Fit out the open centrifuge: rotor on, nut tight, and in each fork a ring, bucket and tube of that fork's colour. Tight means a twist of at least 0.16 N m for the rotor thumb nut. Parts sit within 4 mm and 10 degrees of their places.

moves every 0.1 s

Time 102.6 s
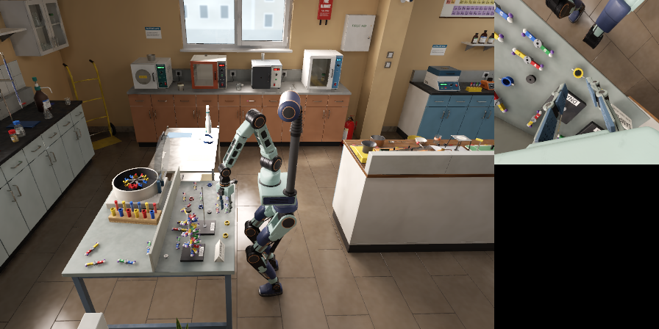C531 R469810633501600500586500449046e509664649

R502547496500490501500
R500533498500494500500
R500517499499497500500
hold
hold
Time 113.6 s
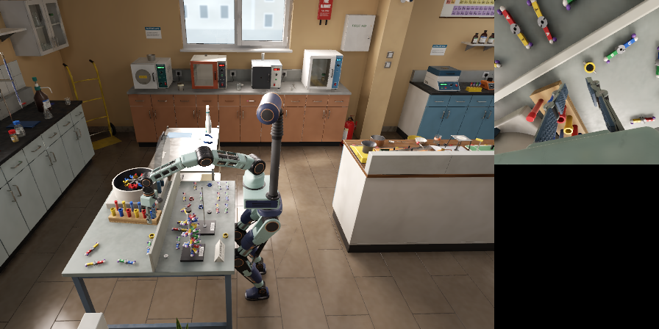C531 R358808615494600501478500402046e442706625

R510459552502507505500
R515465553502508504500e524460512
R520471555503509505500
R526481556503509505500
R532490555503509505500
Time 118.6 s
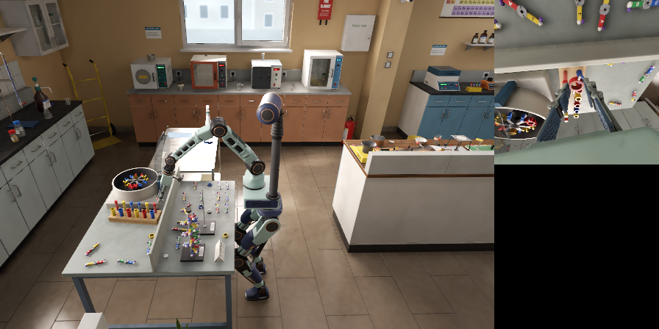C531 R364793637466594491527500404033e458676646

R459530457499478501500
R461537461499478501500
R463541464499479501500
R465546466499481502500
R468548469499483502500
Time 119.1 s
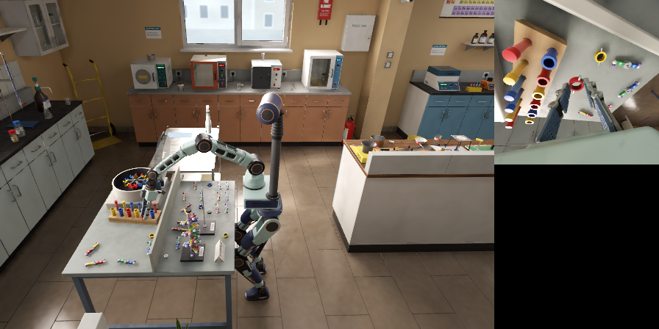C531 R343813616473594478563499422033e436702646

R474547476499487501500
R481543483499490501500
R490532491500494502500
R496520498
R499509501
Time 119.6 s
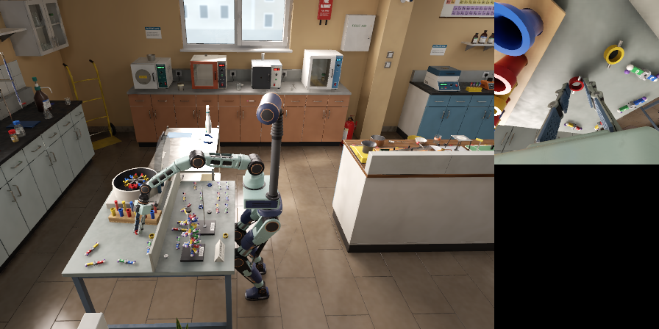C531 R335831607476593474575500433033e427725645

hold
hold
hold
R500500500500500500513
hold
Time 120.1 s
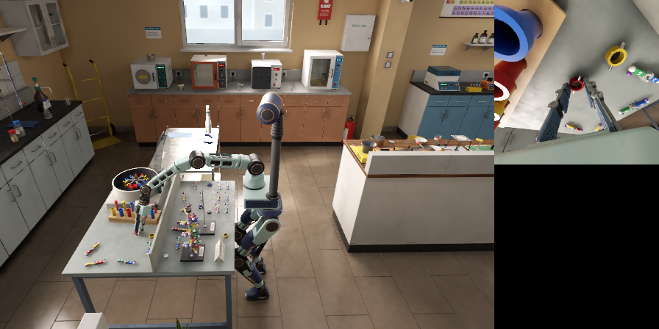C531 R335832608476593474574500433033e427726645

hold
hold
hold
hold
R500493500
R501481500500499500500
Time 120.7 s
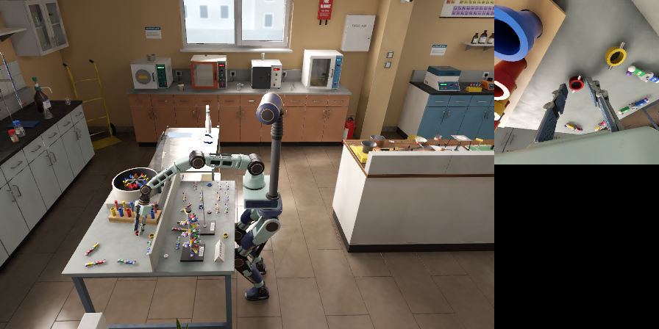C531 R335831608476593473574500433046e427725645

R509466499500497500500
R521455498501494499500
R531449497501491499500
R538448496501489498500
R543450497502488498500
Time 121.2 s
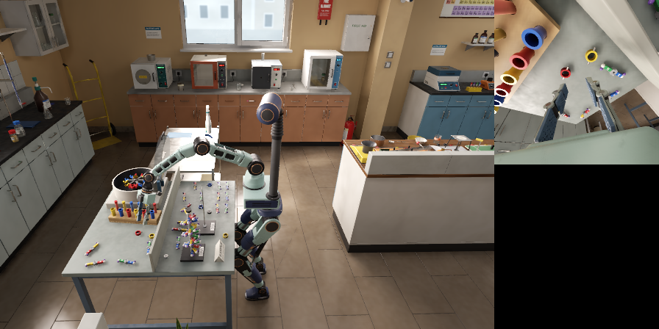C531 R347808607479594472582501443046e436701648

R546453497502488498500e532452503
R550458497502487498500
R554465498502486498500
R559474498502485498500
R563484498502485498500
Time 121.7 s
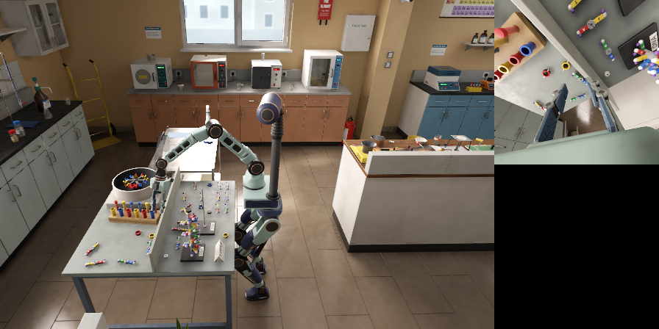C531 R375787605488595471593501464046e455677652

R565490496503485498500
R566490493503485498500
R565489491503484498500
R565488491503484498500
R565491491502484498500
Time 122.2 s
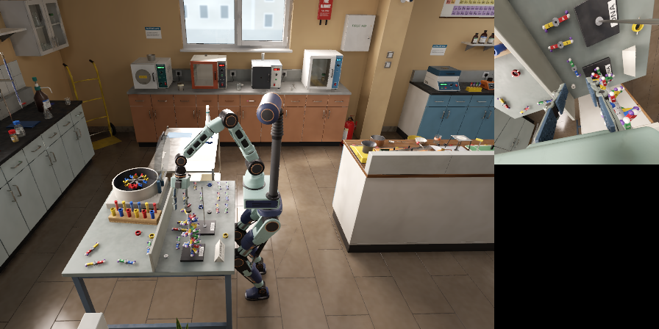C531 R409781602497596473600501491046e476664655

R566497491502484499500
R565507493503485499500
R564517496503485499500
R559528500502486499500
R552538503502487499500
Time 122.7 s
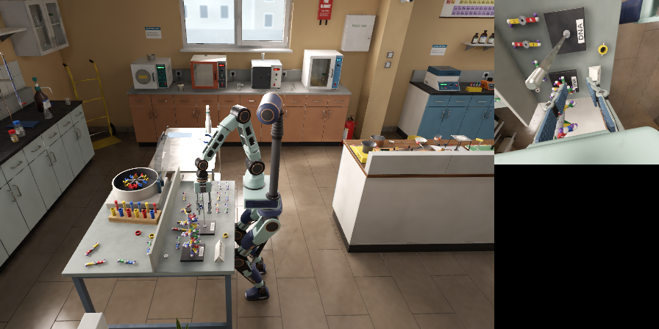C531 R443787599504597477598501519046e491658656

R546544504502487499500
R543550506502487500500
R537552507501489500500
R532555507501490500500
R523549505501492500500
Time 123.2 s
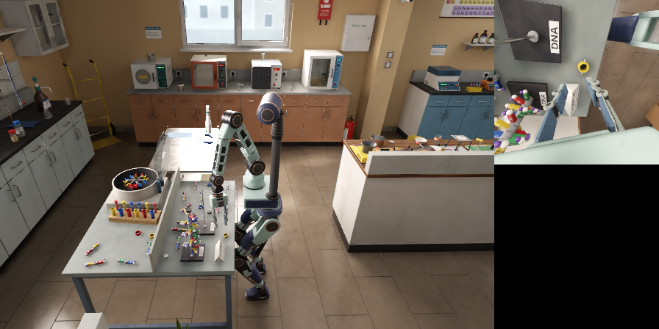C531 R465813603508598481592500540046e477665648

R514540503501494500500
R506524502
R502510501500499500500
hold
hold
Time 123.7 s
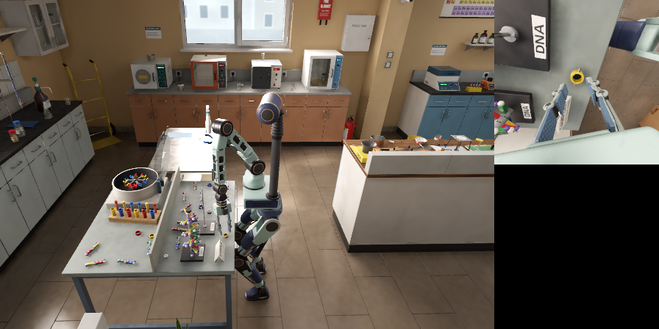C531 R469825604509598483589500545046e466672641

hold
R501508502
R502516504
R501518504
R500514502
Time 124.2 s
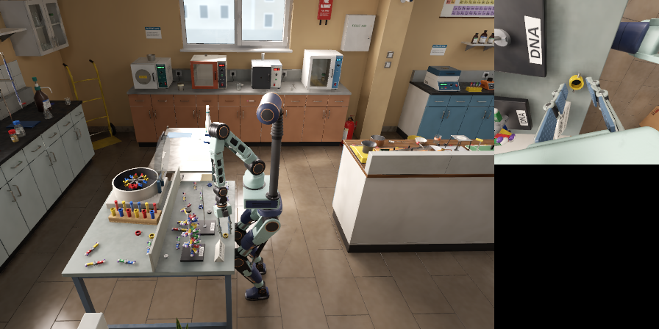C531 R470831605509598483589500545046e462676638

R500508500
hold
hold
hold
R500500500501500501483
hold
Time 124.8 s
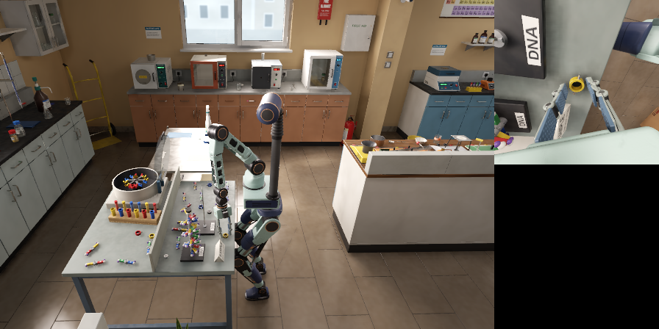C531 R470832605509598483589500545046e461678636

R500500500500500500500
hold
hold
hold
R499492499500500500493
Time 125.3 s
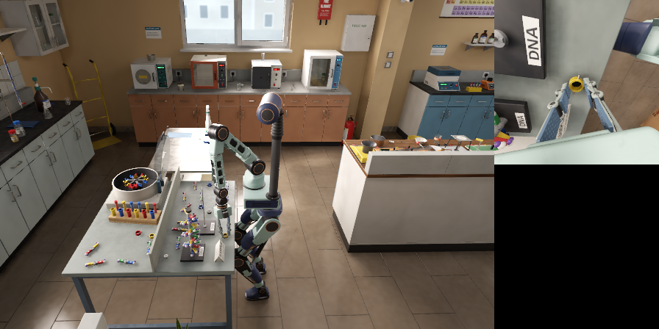C531 R470832605509598483589500545033e460678636

R497480499500502500504
R492465497499504499500
R483452495499506499500e541468528
R475445493500508500500e549469525
R471442491500509500500e547475522
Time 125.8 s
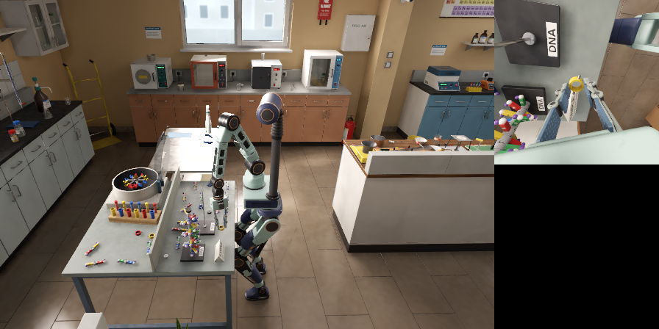C531 R463812603507598482593500537033e478664647

R467444492500510500500
R463446492500511499500
R458451493500511500500
R453456494500512500500
R447464495500513500500
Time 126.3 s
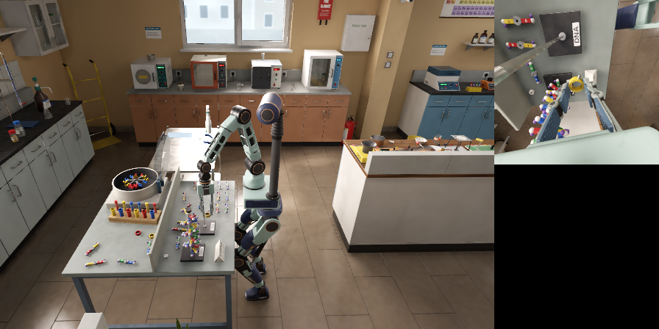C531 R442785599504598481598500518033e491659654

R441474497500513500500
R437486499500513500500
R434495500500514500500
R435503500500514501500
R436508500500513501500
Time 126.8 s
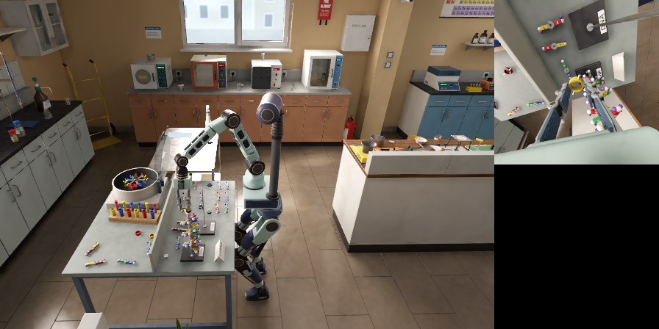C531 R409778598500598481600498493033e474665650

R436511499500513502500
R436514499500514501500
R437516498500514501500
R438520498500513502500
R440525496499512502500
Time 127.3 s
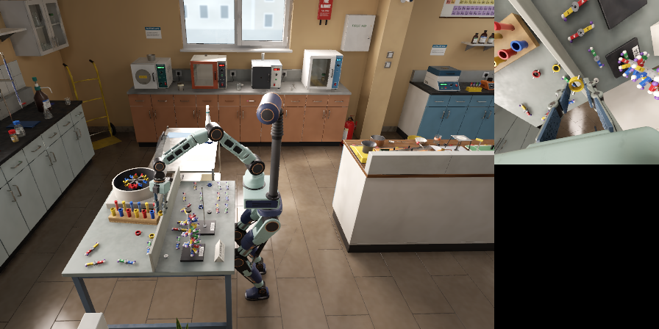C531 R375786598495598483595499469033e452683643

R443531495499512501500
R449538494500512501500
R456546492500511502500
R465552491499510502500
R473558491499510502500
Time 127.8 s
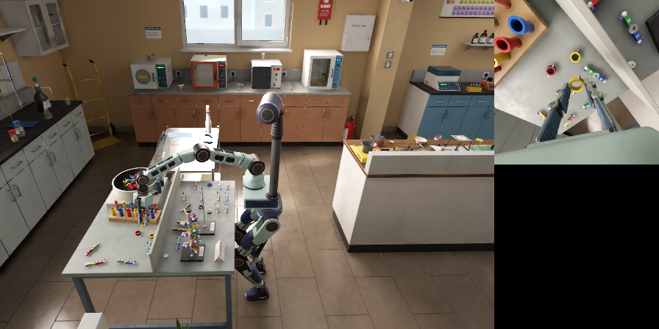C531 R349807595492598484587499450033e434713636

R481558492499509501500
R489551492500507501500
R495539495500504501500
R498526497500502501500
R499514499
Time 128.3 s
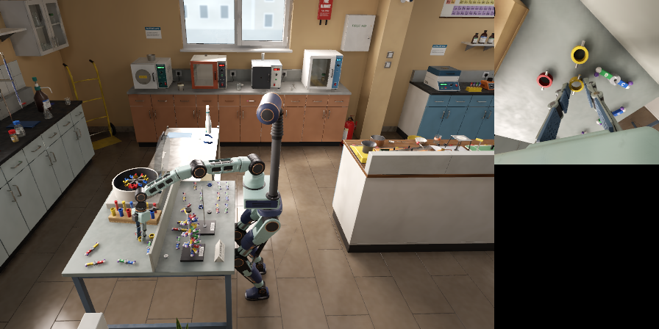C531 R344831592489598485581500441033e429735633

hold
hold
hold
hold
R501500500500500500513
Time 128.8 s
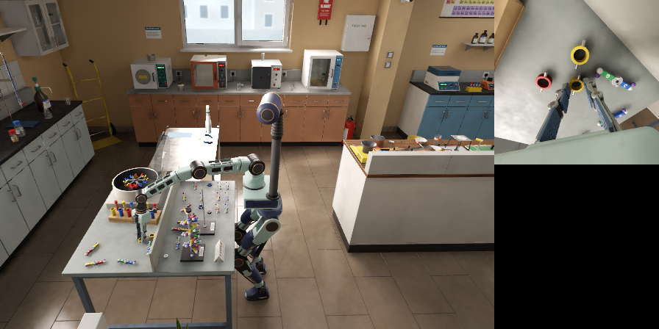C531 R344833592489598485581500441033e429736633

hold
R500500500
hold
hold
hold
R500493500
